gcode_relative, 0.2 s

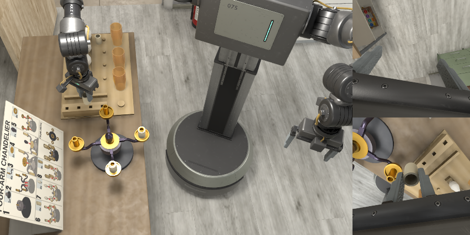R 453 -496 224, 0 0 -100, -15 -99 0, 28. L 506 291 443, 0 0 -100, 0 100 0, 110. Base. Camera 1109 33 1369, -52 -13 -85, -34 94 6

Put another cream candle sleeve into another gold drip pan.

T1 G91 G1 X44.4 Y8.4 Z11.1 A0.0 B0.0 C0.0 S21.5
